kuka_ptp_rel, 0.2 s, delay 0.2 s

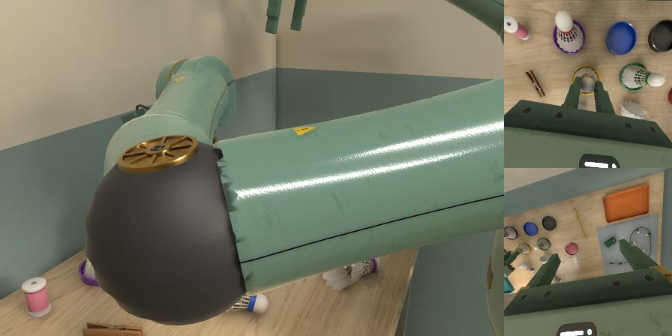R joints 130 39 -91 83 148 -126 91, 567 -235 335, 18 0 -98, -1 -100 -1, 110. L joints 89 43 -80 108 95 -97 79, 561 172 84, 33 -9 -94, -26 -97 0, 25. Torso joints 239. Camera 214 593 371, 43 -83 -35, -89 -46 -1

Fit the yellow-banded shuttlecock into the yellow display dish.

L: PTP_REL {A1 -0.13, A2 0.03, A3 -0.02, A4 0.15, A5 -0.40, A6 0.12, A7 0.07}
L: GRIP(56.1)
